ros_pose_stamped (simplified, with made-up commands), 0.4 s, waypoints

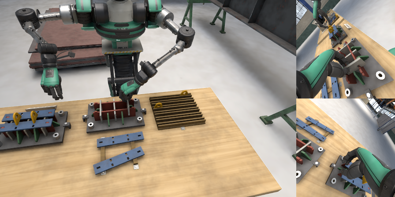R 472 -347 195, 0 0 -100, 100 1 0, 17, tips 15 31 125, 24 63 125, 6 63 125, -10 41 66, -21 39 59. L 476 -15 127, 2 -3 -100, 2 100 -3, 2, tips 15 -40 125, 23 -57 125, 6 -57 125, -10 -43 55, -22 -42 51. Base. Camera 1187 -68 794, -71 17 -68, 19 98 4
right_pose: {position: {x: 0.4722, y: -0.3470, z: 0.1953}, orientation: {x: 0.704, y: 0.711, z: 0.000, w: 0.002}}
right_gripper: {position: 0.0174}
right_thumb: {thumb_x: 0.0153, thumb_y: 0.0306, thumb_z: 0.1246}
right_index: {index_x: 0.0241, index_y: 0.0631, index_z: 0.1254}
right_middle: {middle_x: 0.0063, middle_y: 0.0630, middle_z: 0.1253}
right_ring: {ring_x: -0.0096, ring_y: 0.0406, ring_z: 0.0656}
right_little: {little_x: -0.0215, little_y: 0.0392, little_z: 0.0592}
left_pose: {position: {x: 0.4763, y: -0.0152, z: 0.1266}, orientation: {x: 0.009, y: 1.000, z: -0.017, w: 0.009}}
left_gripper: {position: 0.0021}
left_thumb: {thumb_x: 0.0147, thumb_y: -0.0399, thumb_z: 0.1246}
left_index: {index_x: 0.0233, index_y: -0.0571, index_z: 0.1249}
left_middle: {middle_x: 0.0061, middle_y: -0.0568, middle_z: 0.1254}
left_ring: {ring_x: -0.0100, ring_y: -0.0429, ring_z: 0.0554}
left_little: {little_x: -0.0221, little_y: -0.0415, little_z: 0.0505}
base: {forward: 0.0000, left: 0.0000, turn_left: 0.000}

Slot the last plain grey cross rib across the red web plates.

right_pose: {position: {x: 0.4718, y: -0.3470, z: 0.1955}, orientation: {x: 0.704, y: 0.711, z: 0.000, w: 0.002}}
right_gripper: {position: 0.0181}
right_thumb: {thumb_x: 0.0154, thumb_y: 0.0304, thumb_z: 0.1246}
right_index: {index_x: 0.0241, index_y: 0.0639, index_z: 0.1254}
right_middle: {middle_x: 0.0063, middle_y: 0.0631, middle_z: 0.1253}
right_ring: {ring_x: -0.0096, ring_y: 0.0406, ring_z: 0.0654}
right_little: {little_x: -0.0212, little_y: 0.0390, little_z: 0.0586}
left_pose: {position: {x: 0.4757, y: -0.0148, z: 0.1217}, orientation: {x: 0.008, y: 1.000, z: -0.017, w: 0.009}}
left_gripper: {position: 0.0000}
left_thumb: {thumb_x: 0.0169, thumb_y: -0.0639, thumb_z: 0.1146}
left_index: {index_x: 0.0214, index_y: -0.0461, index_z: 0.1203}
left_middle: {middle_x: 0.0053, middle_y: -0.0448, middle_z: 0.1192}
left_ring: {ring_x: -0.0102, ring_y: -0.0423, ring_z: 0.0559}
left_little: {little_x: -0.0218, little_y: -0.0415, little_z: 0.0505}
base: {forward: 0.0000, left: -0.0002, turn_left: 0.000}
